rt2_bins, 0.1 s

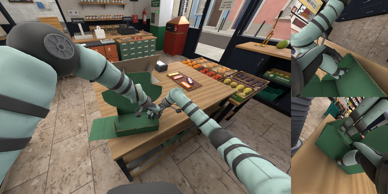R 507 -101 886, 0 5 -100, -12 99 5, 6, tips 13 39 104, 18 58 105, 3 58 103. L 450 -73 963, 0 5 -100, -13 99 5, 31, tips 13 -18 104, 18 -61 105, 4 -61 105. Base. Camera 125 -6 1418, 74 -5 -67, -6 -100 0

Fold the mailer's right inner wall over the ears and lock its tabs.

0 128 128 128 128 128 128 255 128 128 128 128 128 128 128 128 128 128 128 125 128 128 128 158 128 128 128 128 128 128 128 128 128 128 128 128
